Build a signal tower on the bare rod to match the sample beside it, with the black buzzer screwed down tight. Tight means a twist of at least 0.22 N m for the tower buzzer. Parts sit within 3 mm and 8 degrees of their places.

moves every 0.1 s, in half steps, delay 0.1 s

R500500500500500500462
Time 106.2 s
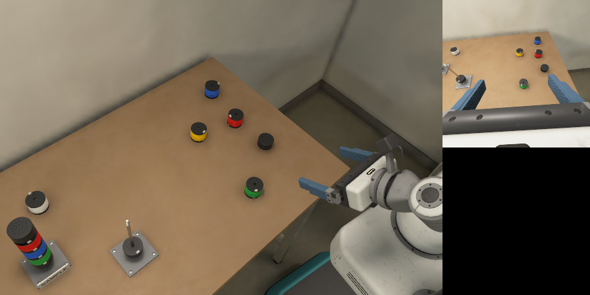C554 R566661359449557564577497564110e660573363

R493510508497502499500
R480524519495504498500
R463544534488508495500
R448562548483510493500
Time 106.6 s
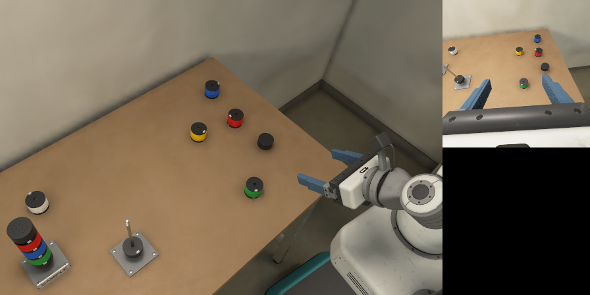C554 R563666362452560563578498562081e656573359

R439576557479512493500
R437584561479514493500
R444590562478516491500
R454596561478516491500
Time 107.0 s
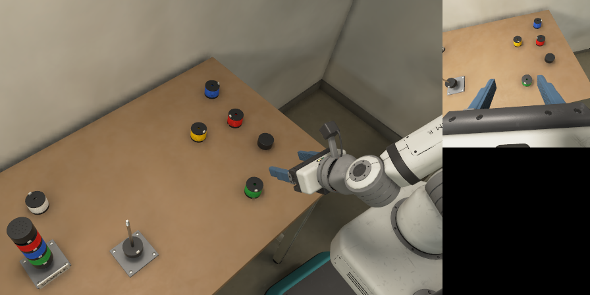C554 R550682374462572558584501554072e636572352

R471602562475518490500
R487606558477520489500
R503610555477520489500
R514612551479520488500
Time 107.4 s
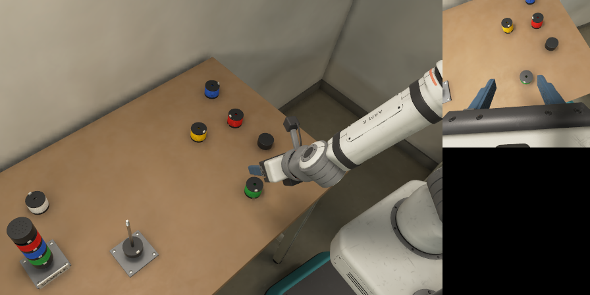C554 R547707387477584548592502540072e613577355

R518610545481518489500
R516606537484516490500
R512590523490510494500
R508568512496506497500
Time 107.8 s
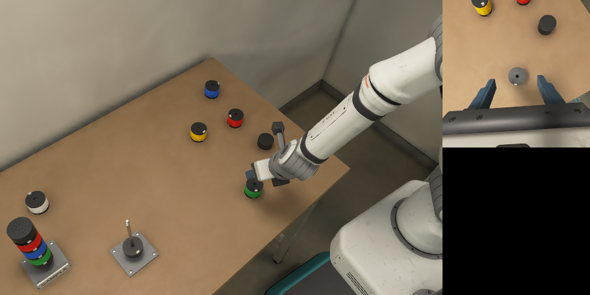C554 R549725394486590542595500531072e594587363

R503540501
R500520500500500500500
hold
hold
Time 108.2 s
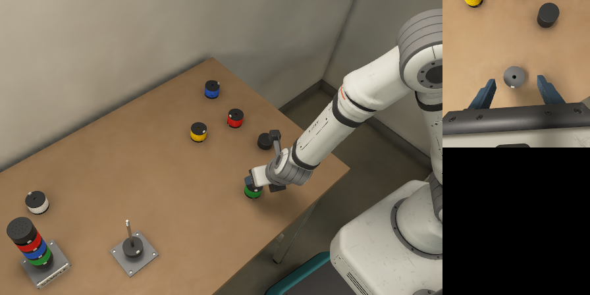C554 R550731394487590542595500531072e589590364

hold
R496520502500500500495
R494544505
R491566509
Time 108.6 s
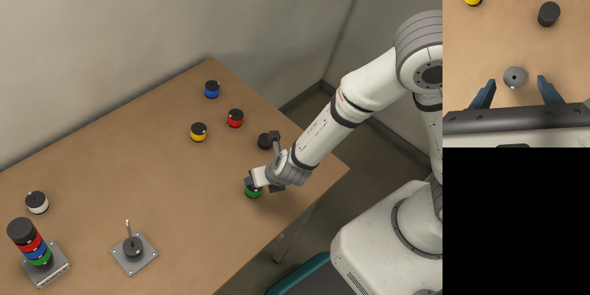C554 R549735395487590542595500531070e585593365

R490572512
R494564510
R492550506
R496530502
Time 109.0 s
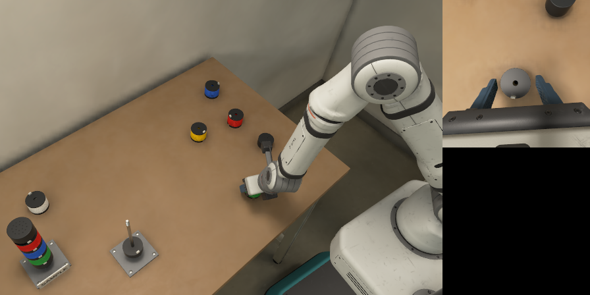C554 R547749397487590542595500530067e574603368

R498514501
hold
hold
R500500500
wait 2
R500500500500500500460
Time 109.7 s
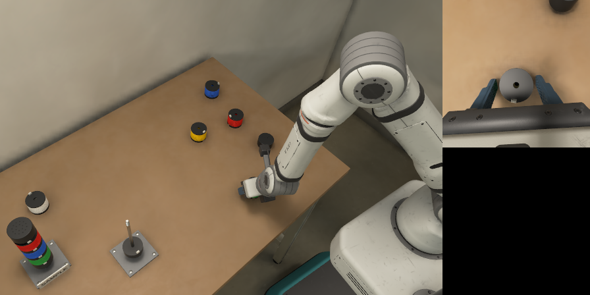C554 R547750397487590542595500531067e573605369

R500500500500500500460
R500500500500500500460
R500498500500500500460
R500498500500500500460
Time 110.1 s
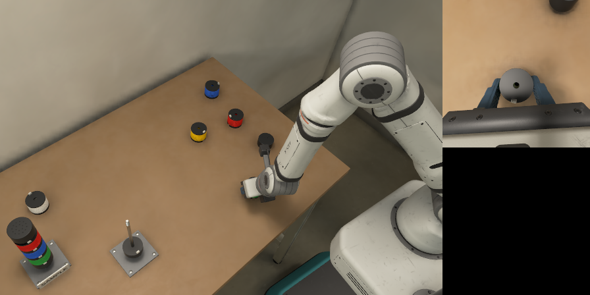C554 R547750397487590542595500531049e573605369

R500500500500500500490
R502488499500500500490
R500464500500500500490
R492436493500496500500
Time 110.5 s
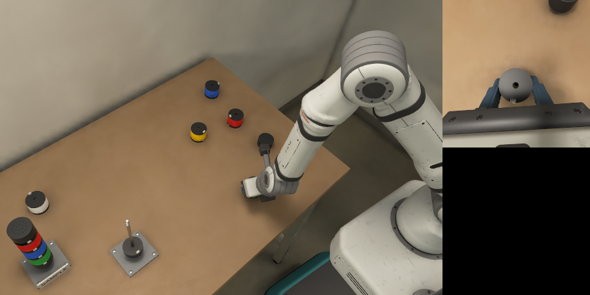C554 R547747397487590542595500531048e575603368

R475412481500490500500
R452406466497484499500
R432410454497476499500
R419420445497472499500
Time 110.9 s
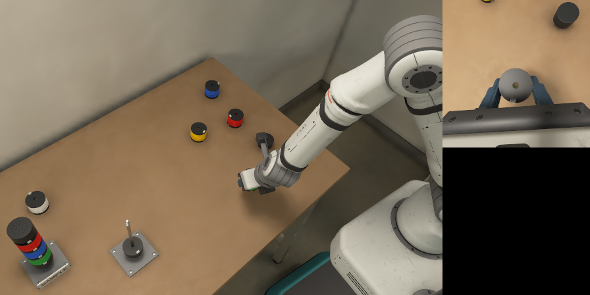C554 R539729391483590539591500540048e587591362

R414424440497468499500
R413424438497468499500
R411426439499468498500
R409430438500468500500
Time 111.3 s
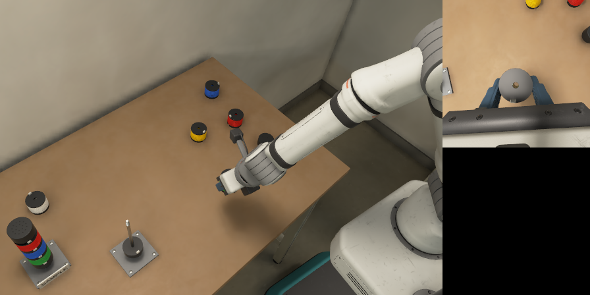C554 R519712377475591533579500561048e593587356

R408434437500466500500
R408436437501466502500
R408438437501466502500
R420448444501470502500
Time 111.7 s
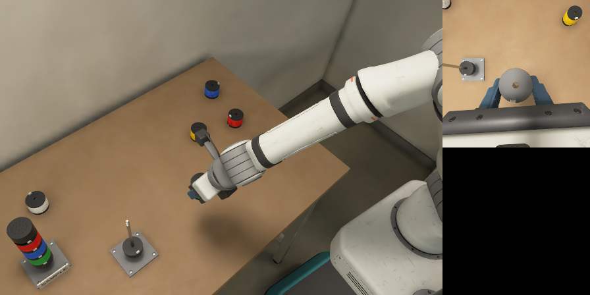C554 R503701365468591528565500576048e593587352

R439462459501478502500
R463476476502486504500
R481486489
R494494496
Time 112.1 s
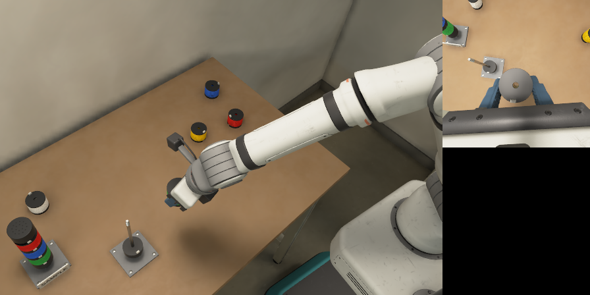C554 R494695359464590525556500583048e591588350

hold
hold
R480500492
R457502481
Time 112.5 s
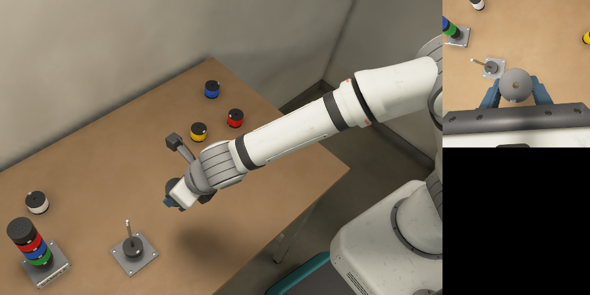C554 R491695358463590525556500583048e591588349

R431506470500498500500
R414506463
R406504460
R409508461
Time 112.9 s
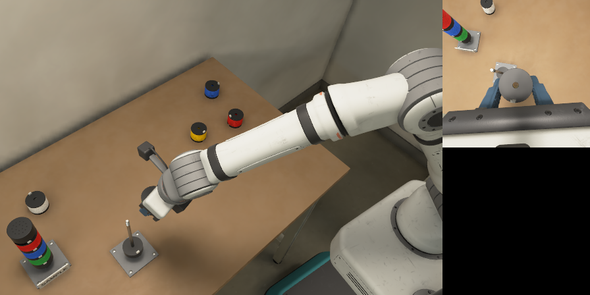C554 R474696350464590524555500583048e579597346

R431516470
R460520482
R486516494
R496508497
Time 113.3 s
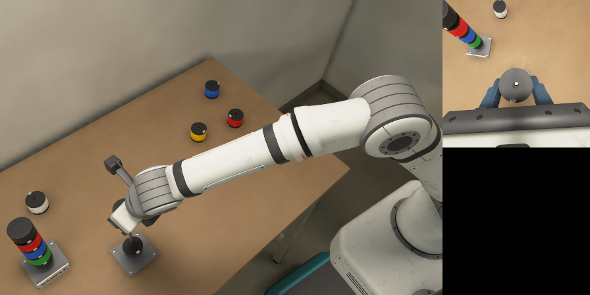C554 R467699346463590524555500584048e572605344

R500504500
hold
hold
hold
R502502499
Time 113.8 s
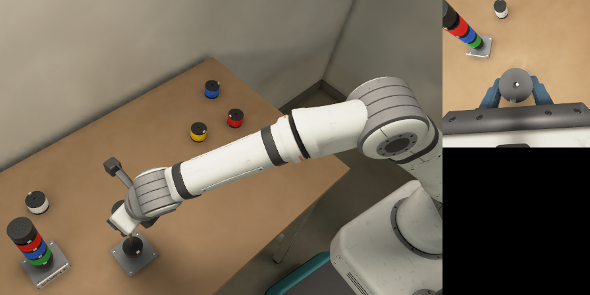C554 R467700346463590524555500584048e571605344

R504506498
R504512498
R502518499
R500524500
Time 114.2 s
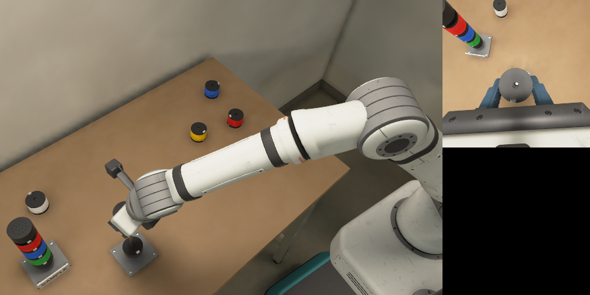C554 R467702346463590524555500584048e571606343

R500532500
R500546500
R500560500
R500568500
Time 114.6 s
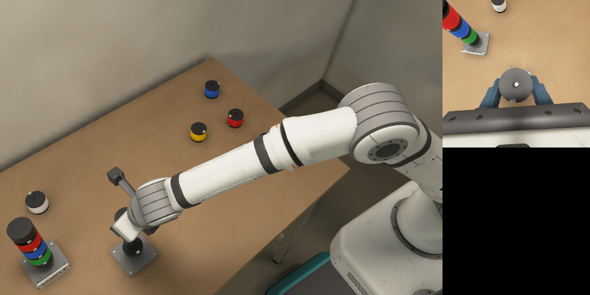C554 R467711346463590524555500584048e568610343

R500568500
R500568500
R500566500
R500566500
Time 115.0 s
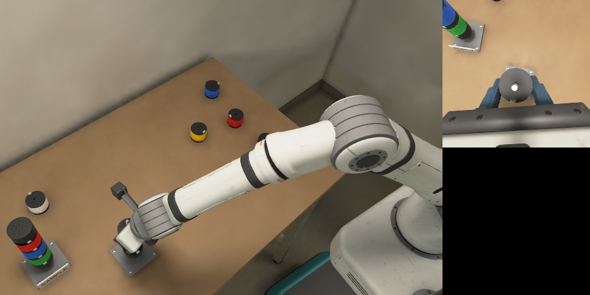C554 R467725346463590524555500584048e563616342

R500562500
R500550500
R500536500
R500520500
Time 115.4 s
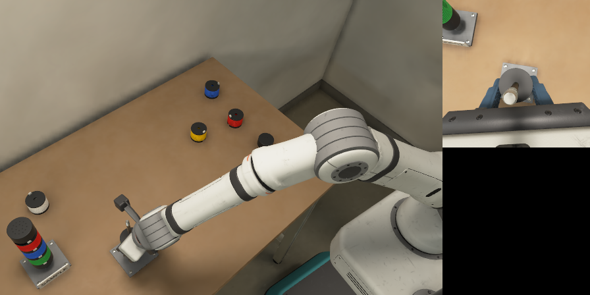C554 R467736346463590524555500584048e559622342

R500514500
hold
hold
R500502500499500498511
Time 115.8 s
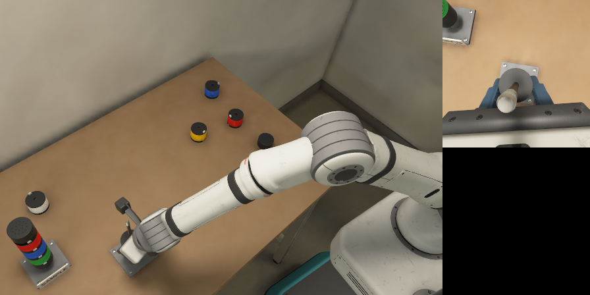C554 R467737346463590524555500584048e559623342

hold
R500502500
hold
R504496498501502502513
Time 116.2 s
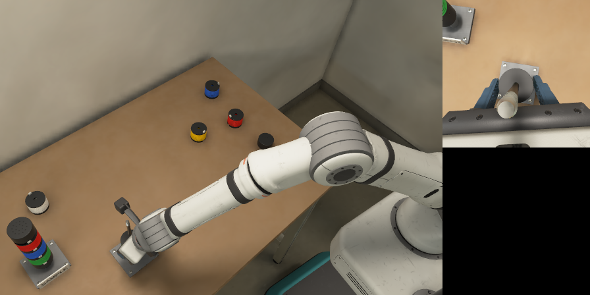C554 R467738346464590524555500584064e559624342

R513480491
R529460481
R546436475498504501500
R560424477493512504500
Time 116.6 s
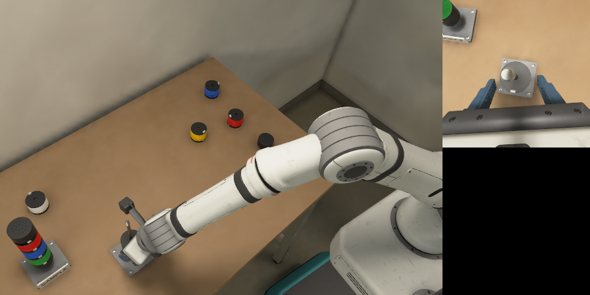C554 R473731343463590524556501583072e563616340

R564424502483536511500
R562436534472560516500
R548460565463578521500
R533480584459586525500
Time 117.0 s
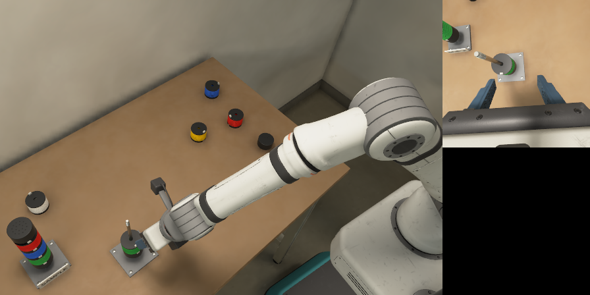C554 R484718348462590522581520556072e575602344

R525494595459590525500
R523496596458590523500
R523498596457590522500
R523496596455590522500
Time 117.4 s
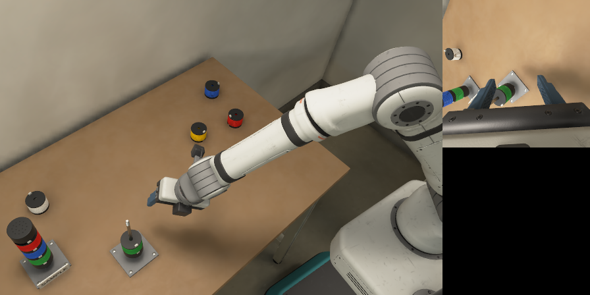C554 R489717368460590519590542490072e578598355

R523498596455590522500
R523498596456590520500
R522498594456590520500
R522498594456590520500
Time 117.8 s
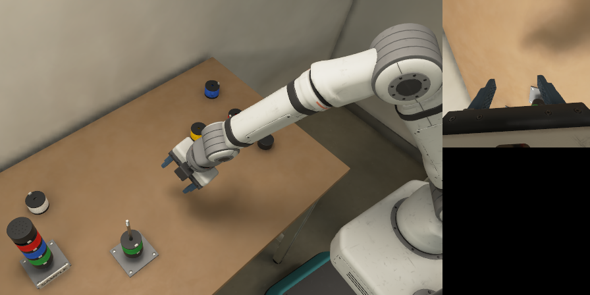C554 R494716390458590516550537421072e581596366

R523500596455590518500
R523500596454588516500
R522502597453588517500
R522502597453588517500
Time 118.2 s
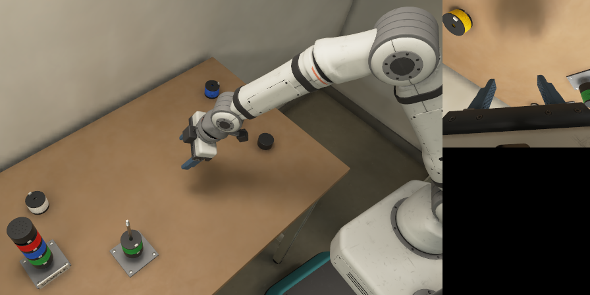C554 R498717409457589513489509401072e584597377

R523504596454590516500
R522504594454588514500
R522506594454588514500
R521506595451588513500
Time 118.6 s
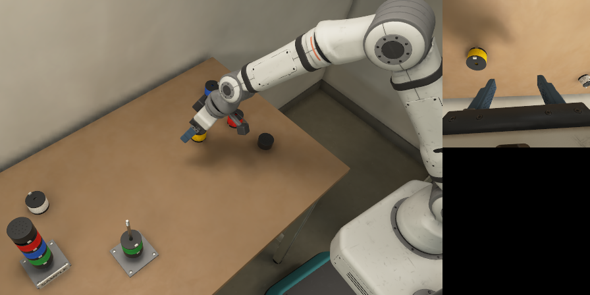C554 R501717426456589510439479423072e586599388

R522508594451588513500
R522508594450588512500
R523510596452588511500
R523510596451588509500
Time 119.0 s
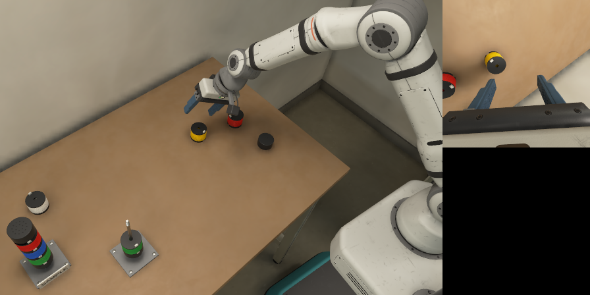C554 R506719446454589507412456484072e587604399

R522510597449588510500
R522510597449588510500
R523512596450588507500
R523512596450588507500
